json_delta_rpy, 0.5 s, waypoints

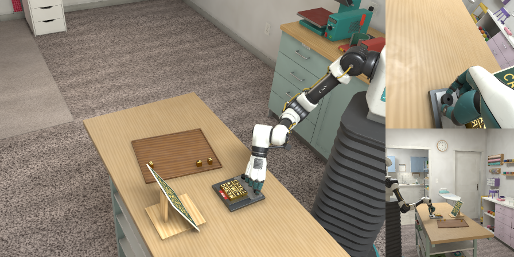R 460 -335 43, 0 1 -100, 94 35 0, 9, tips 14 30 124, 16 64 125, 7 45 63, -10 43 56, -22 42 51. Base. Camera 1574 2 1204, -68 -40 -61, -53 85 4

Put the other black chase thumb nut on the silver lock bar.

{"arm": {"position": {"x": -0.4, "y": -0.7, "z": 0.5}, "rotation": {"roll": -0.1, "pitch": 0.0, "yaw": -57.2}, "grip": 0.00, "thumb": {"thumb_x": 4.2, "thumb_y": 26.8, "thumb_z": -10.5}, "index": {"index_x": 4.6, "index_y": -27.0, "index_z": -11.1}, "middle": {"middle_x": -0.1, "middle_y": -0.4, "middle_z": 0.8}, "ring": {"ring_x": -0.1, "ring_y": 0.3, "ring_z": -0.1}, "little": {"little_x": 0.6, "little_y": -0.4, "little_z": 0.3}}, "base": {"forward": -0.1, "left": 0.1, "turn_left": 0.0}}
